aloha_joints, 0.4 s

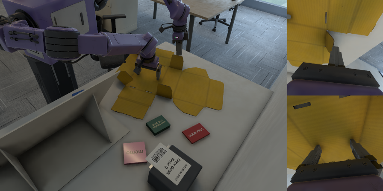R joints 103 7 67 84 -47 -66 -12, 475 100 18, -4 29 -96, -99 -13 0, 93. L joints 139 33 24 97 -39 -60 55, 562 281 78, 18 3 -98, -13 99 0, 0. Torso joints 648. Base. Camera 774 -587 596, -30 65 -70, 88 47 5
[2.431, 0.576, 0.412, 1.693, -0.684, -1.054, 0.968, 0.00, 1.794, 0.121, 1.178, 1.458, -0.824, -1.150, -0.212, 0.99, 0.648, 0.000, 0.000, 0.000]

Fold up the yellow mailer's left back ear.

[2.339, 0.422, 0.487, 1.647, -0.658, -1.005, 1.064, 0.00, 1.778, 0.115, 1.171, 1.450, -0.837, -1.139, -0.223, 1.00, 0.647, 0.000, 0.000, 0.000]
